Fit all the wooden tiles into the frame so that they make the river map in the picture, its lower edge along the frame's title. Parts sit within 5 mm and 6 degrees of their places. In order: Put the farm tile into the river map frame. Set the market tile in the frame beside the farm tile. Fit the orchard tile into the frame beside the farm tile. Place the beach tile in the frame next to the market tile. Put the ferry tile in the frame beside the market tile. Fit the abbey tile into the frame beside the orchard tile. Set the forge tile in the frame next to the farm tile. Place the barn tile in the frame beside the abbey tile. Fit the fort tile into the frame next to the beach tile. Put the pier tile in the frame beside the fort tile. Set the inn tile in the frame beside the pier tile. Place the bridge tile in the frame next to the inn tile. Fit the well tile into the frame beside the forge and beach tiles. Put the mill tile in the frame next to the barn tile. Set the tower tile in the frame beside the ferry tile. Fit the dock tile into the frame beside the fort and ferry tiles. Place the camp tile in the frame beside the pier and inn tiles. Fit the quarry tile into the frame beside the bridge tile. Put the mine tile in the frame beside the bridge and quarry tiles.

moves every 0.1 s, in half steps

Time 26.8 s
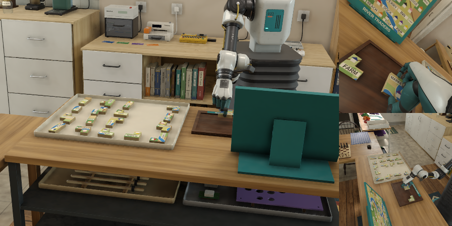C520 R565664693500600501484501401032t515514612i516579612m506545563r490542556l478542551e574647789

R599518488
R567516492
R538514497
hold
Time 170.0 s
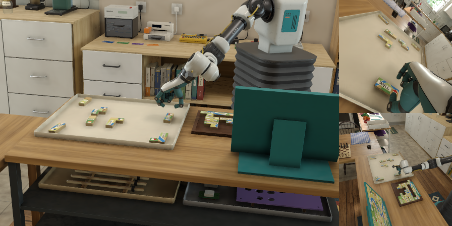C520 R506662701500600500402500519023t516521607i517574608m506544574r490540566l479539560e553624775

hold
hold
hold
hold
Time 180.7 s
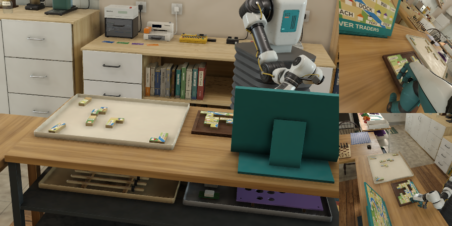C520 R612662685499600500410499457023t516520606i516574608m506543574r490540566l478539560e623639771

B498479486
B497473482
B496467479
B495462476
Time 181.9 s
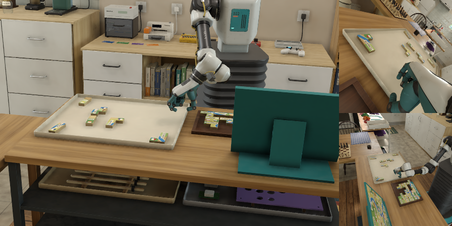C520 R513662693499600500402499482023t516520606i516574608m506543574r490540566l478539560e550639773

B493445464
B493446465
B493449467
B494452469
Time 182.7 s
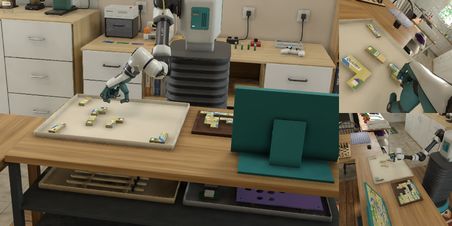C520 R447663713500600500400500500023t516520606i516574608m506543574r490540566l478539560e497639786

B497476484
B498482489
B498489493
B499495496
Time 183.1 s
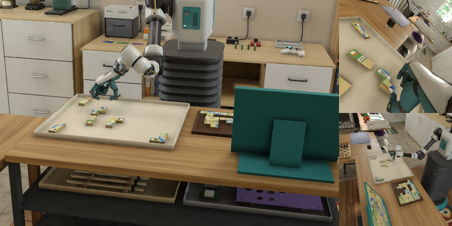C520 R438662718499600500400499503023t516520606i516574608m506543574r490540566l478539560e489640790

hold
hold
hold
hold
R501512507
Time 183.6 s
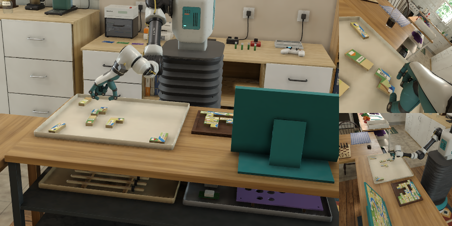C520 R438662718499600500400499503023t516520606i516574608m506543574r490540566l478539560e488640790

R500526509500502500500
R497536510
R498538508498502499500
R501538507
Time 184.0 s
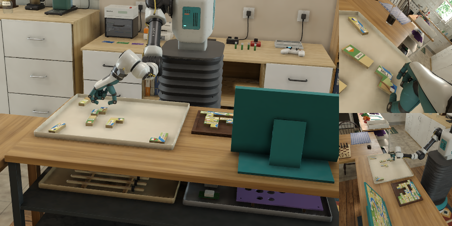C520 R437668719500600500400500504023t516520606i516574608m506543574r490540566l478539560e488642793

R503532504
R503522504
R503514504
hold
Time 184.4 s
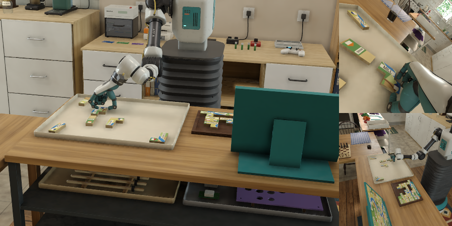C520 R437673719500600500400500505023t516520606i516574608m506543574r490540566l478539560e488643794

hold
hold
Rt501512500i501488500
hold
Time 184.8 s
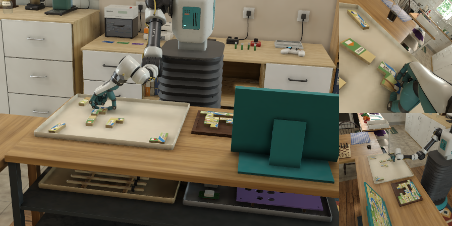C520 R437673719500600500400500505015t517525607i517568608m506543574r490540566l478539560e488643794

Ri501489500
Rt500501500i500498499
Rt500500498i501495497m500500498r500500498l501501499
Rt501504496i502491494m500500497r500500497l501500497
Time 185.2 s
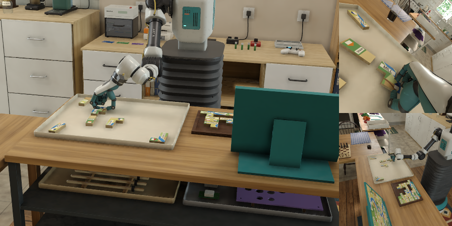C520 R437673719500600499400500505013t517526607i517565608m506543573r490540565l479539559e488643794

Rt501506496i502490495m500500497l501501497
Rt501508497i502489496m500500497r500500497
Rt500509496i502488495m500500497r500500497l501500498
Rm500500497l500500498
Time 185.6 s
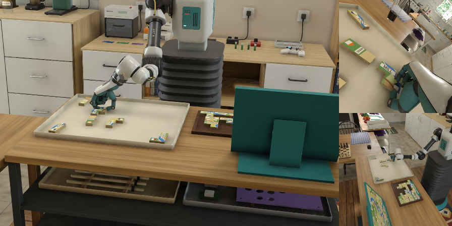C520 R437673719500600499400500505012t518527607i518565608m506544569r490540561l479540556e488643794

Rm500500497r500500497l500500498
R502498501
R502488501m500500497r500501497l500501498
R501476498500498500500
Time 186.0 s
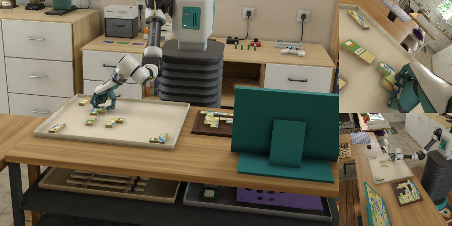C520 R437672719500600500400500505012t518527607i518565608m506544565r490541558l479540553e488643794

R497460489500490500500
R486452475500480500500m500501498r499501498l500501498
R469454450501462498500
R457464431501448498500
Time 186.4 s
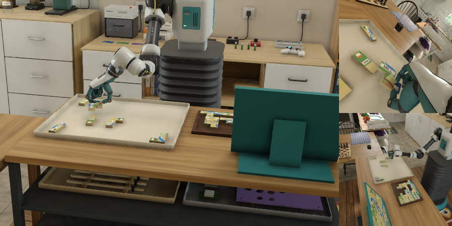C520 R432663712501600500401501485013t518527607i518565608m506545563r490542556l478542551e484639790

R463480440500456500500m500501499r500502499
R478492464500472500500
hold
R501498498
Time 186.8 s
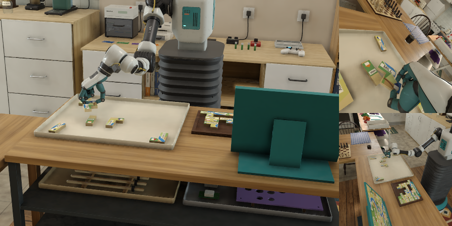C520 R428661705501600501405502468013t518527607i518565608m506545562r490543555l478542551e479635786

R504500502497500501500
hold
hold
B500499502
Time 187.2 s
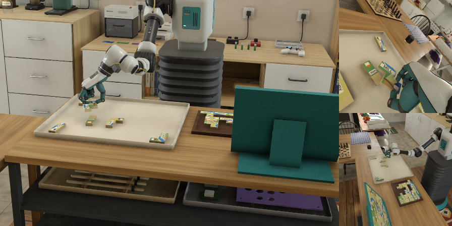C520 R428662705501600500405501468013t518527607i518565608m506545562r490543555l478542551e479635786

B499497508
B499494517
B498490527
B498487536
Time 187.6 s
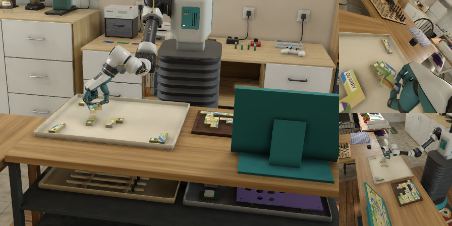C520 R434662699501600500407501463013t518527607i518565608m506545562r490543555l478542551e479635784

B497484544
B497481552
B497479559
B497476566
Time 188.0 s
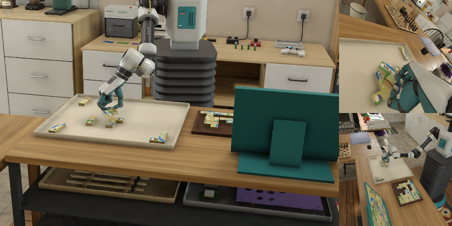C520 R451662687501600501415501448013t518527607i518565608m506545562r490543555l478542551e482635779

B496475570
B496473575
B497472577
B496471580
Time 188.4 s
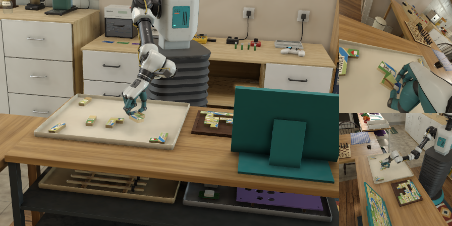C520 R477660676501600500429501430013t518527607i518565608m506545562r490543555l478542551e487635771

B496471582
B497470582
Rt498509496 B497470581
B496471579
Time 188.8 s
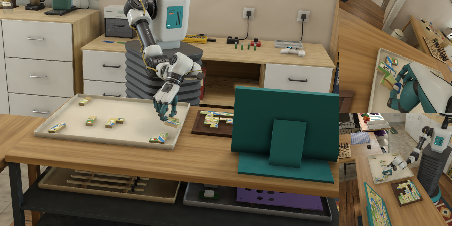C520 R508662668501600501448501415013t517527607i517565608m506545562r490543555l478542551e495634763

B496473575
B497475570
B497477564
B497479560
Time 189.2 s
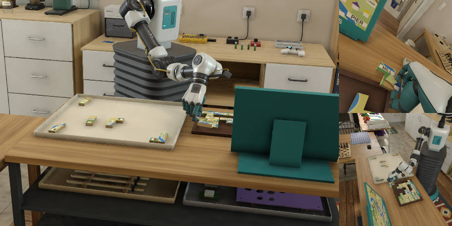C520 R535661669500600501467501406013t516527607i517565609m506545562r490543555l478542551e503634759

B497481552
B497484544
B498487536
B498490527
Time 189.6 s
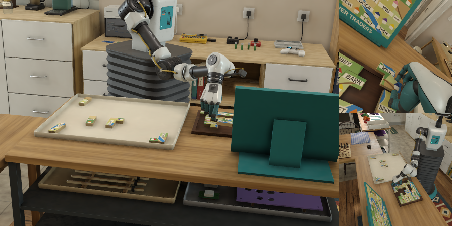C520 R551661673500600501479501402013t516527607i517565609m506545562r490543555l478542551e508634757

B499493518
B499497509
hold
hold
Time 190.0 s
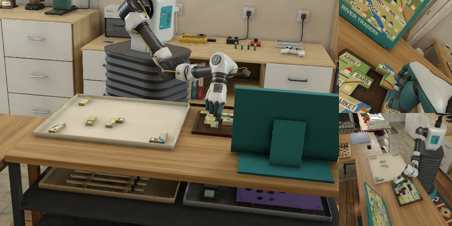C520 R554661674500600501481501402013t516527607i517565609m506545562r490543555l478542551e509634757

hold
Rt501509496
hold
hold
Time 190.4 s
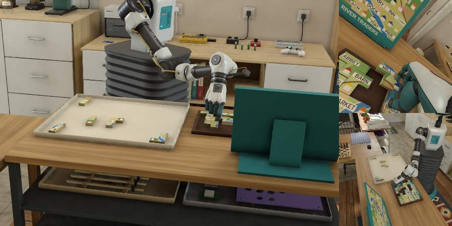C520 R554661673500600501481501402013t516527607i517565609m506545562r490543555l478542551e509634757

hold
R507506504
R511514506499502497500
R515522510500502496500
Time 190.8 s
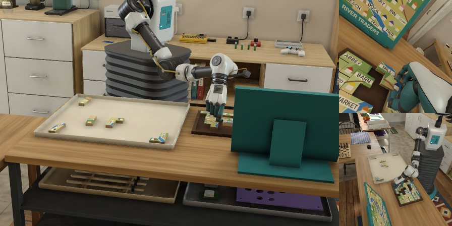C520 R555663674502600501480501402013t516527607i517565609m506545562r490543555l478542551e509634757

R517522511498502495500
R516524508
R512524506499502497500
R509522505
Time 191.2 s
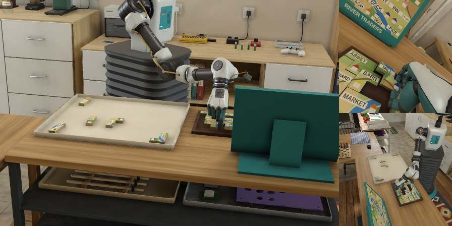C520 R557668676504600500479501402013t516527607i517565609m506545562r490543555l478542551e509635759

R505520503
R504514502
hold
R503504504
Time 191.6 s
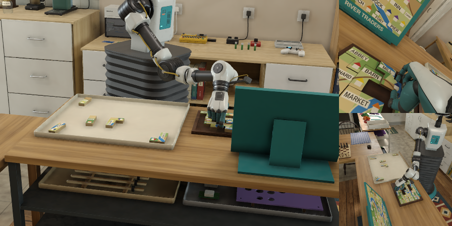C520 R558670676504600500479501402013t516527607i517565609m506545562r490543555l478542551e509636760

R503504504
R503506504
R504508502
R504508500
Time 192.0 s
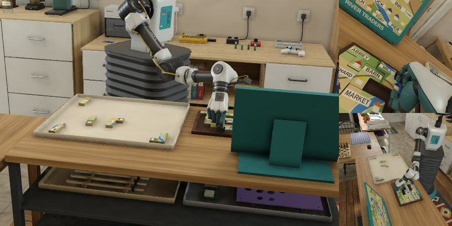C520 R558672676504600500479501402013t517527607i517565609m506545562r490543555l478542551e509636761

R505506496t501507497i502491496
R505502496t500502499i500497499
R504502497t500499500i500501500
Rt499496501i499503500
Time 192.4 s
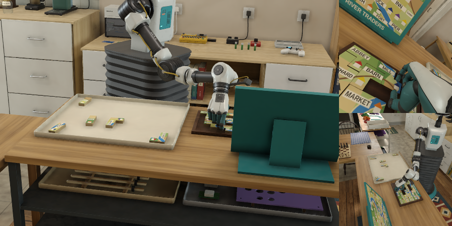C520 R558672676504600500479501402014t516526607i517566609m506545562r490543555l478542551e509636760

R503502499t499495500i499505500
hold
Rt501499499i500504499m500499503r500499502l500499501
Rt501501499i500502499m500499506r500496504l501497503
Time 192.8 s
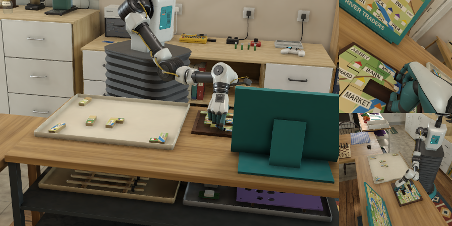C520 R558672676504600500479501402020t516522607i517571608m506545564r490543557l478541551e509636760

Ri500501499r500499505l501498505
Rm500500506r500499503
R504502500i500499500m500500506r500500506l500500502
Rm500499505l500500502
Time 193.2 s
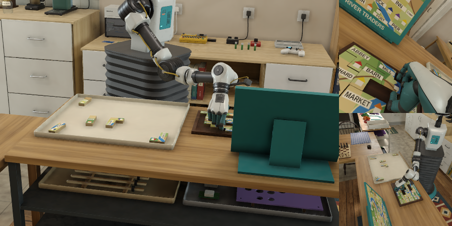C520 R558672676504600500479501402019t517523606i517571608m506544572r490540563l478539556e509636760

Rr500500504
R504500500r500500502l500500502
Rm500500501
Rl501500502
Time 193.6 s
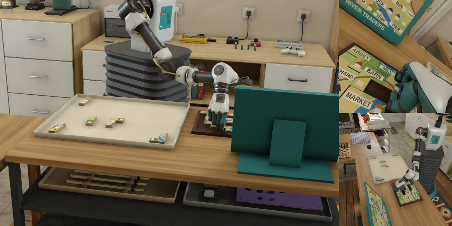C520 R558672676504600500479501402018t517523606i517570608m506543574r490540566l478539558e510636760

R502496501
R502486501
R498472499500496500500
R492458494500490500500
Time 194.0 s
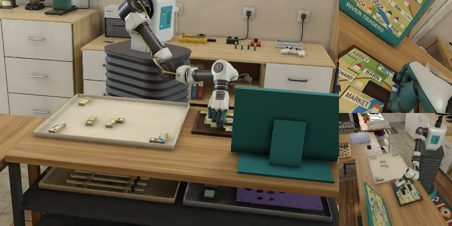C520 R558668676504600500481501402018t517523606i517570608m506543574r490540566l479539559e509636760

R474456484500478500500t500497500i500503500
R453464473499460502500
R434478466499446502500
R428490461499440502500
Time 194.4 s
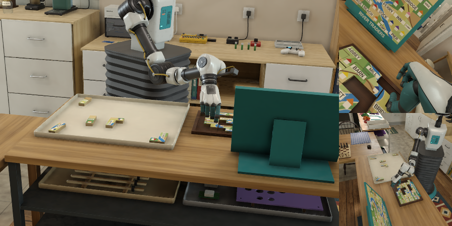C520 R547662670504600501510501401023t517521606i517573608m506543574r490540566l479539559e500639755

R425496459499438502500
R425498459499436502500
R425498461499436502500
R424500461499436502500
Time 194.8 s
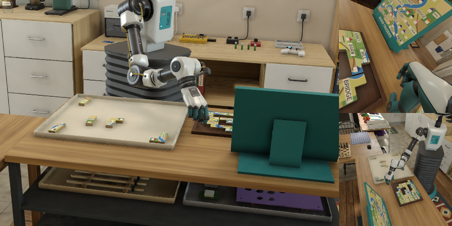C520 R531662662501600501552500415023t517521606i517573608m506543574r490540566l479539559e477641744

R424500461500436500500
R422500460500436500500
R423504458500436500500
R423510458498436499500
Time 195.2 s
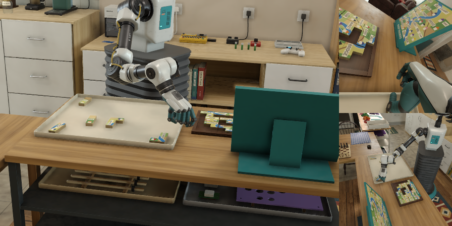C520 R515662654500600501585501447023t517521606i517573608m506543574r490540566l479539559e456631733

R426514460498440499500
R429518463500442500500
R446516474500454500500
R469512486498470499500
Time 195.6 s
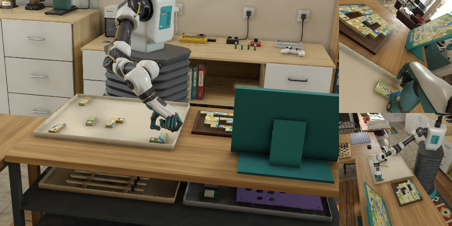C520 R502666647500600500598500480023t517520606i517573608m506543574r490540566l479539559e454621726

R486506497500486500500
hold
hold
R503500504
hold
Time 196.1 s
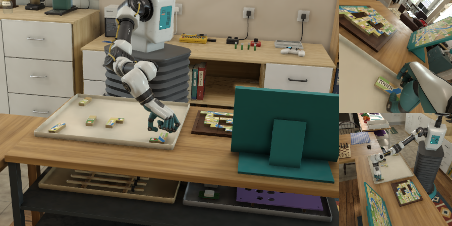C520 R501666646500600501599500484023t517520606i517573608m506543574r490540566l479539559e456619725

hold
R502508505497498501500
R502518505
R502526505499500502500
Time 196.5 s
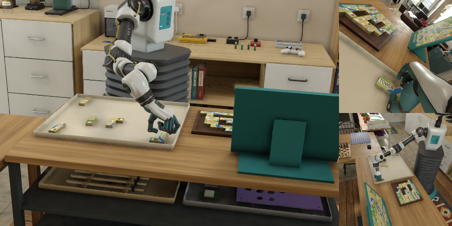C520 R501668646500600500599500484023t517521606i517573608m506543574r490540566l479539559e456620725

R502526505
R502520505
R502512505
hold
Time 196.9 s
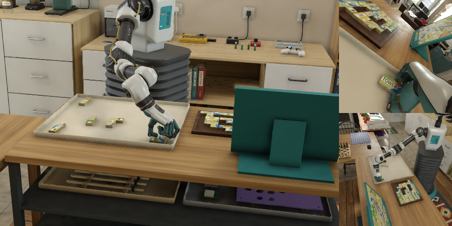C520 R501672647500600499599500484023t517521606i517573607m506543574r490540566l479539559e457620725

R503506504
hold
Rt500506500i500495500
Rt501512500i501489501
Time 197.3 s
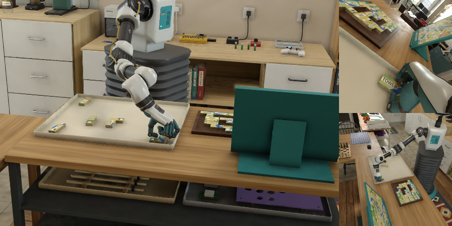C520 R501672646501600499599499484021t517521606i517572607m506543574r490540566l479539559e457620725

Ri501489501
Rt501505500i501495500
R502498505t499497499i500498498
Rt500501497i501495496m500500497r500500498l500500498
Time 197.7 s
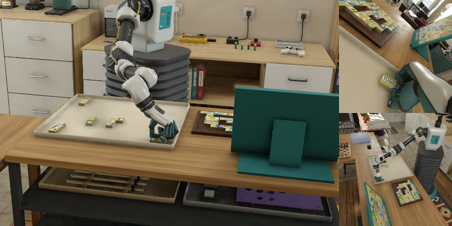C520 R501673646500600500599500484013t517527607i518566608m506543574r490540566l479539559e458621725

Rt500506496i501491495r500500497
Rt501508497m500500497l501500497
Rt501510497i502490496m500500497r500500497
Ri502489496m500500497r500500497l501501498
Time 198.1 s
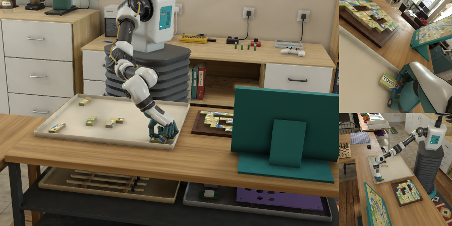C520 R501673647500600500599500484012t517527606i517565608m506543571r490540563l479539556e457621726

Rm500500497r500500497l500500498
Rm500500497r500500497l500500498
hold
Rm500500497r500501497l500501498
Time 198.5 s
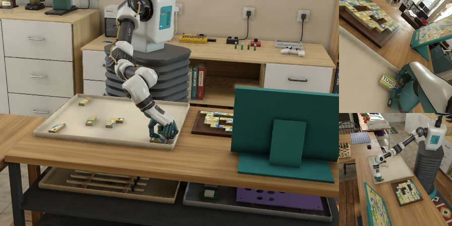C520 R501673647500600500599500484012t517527607i518565608m506544567r490540560l479539554e457621726

R503494504
R503482504m500500497l500501498
R506468505500504500500m500501498r499501498
R513454509500508500500
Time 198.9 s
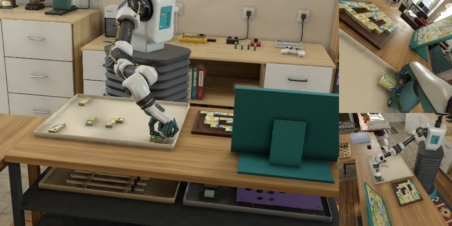C520 R501670647500600500599500483012t518527607i518565608m506544564r490541557l479541552e456620726

R530454520500522500500
R557460534500540500500m500501499r500502499l500501499
R575476546500552500500
R589488550500558500500
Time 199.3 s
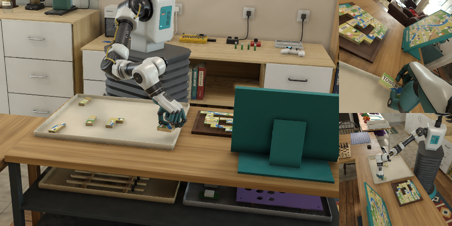C520 R511662652500600499592500460013t518527607i518565608m506545563r490543556l478542551e452626730

R591498551500562500500
R591502550502562501500
R591500550500562500500
R591498550500562500500
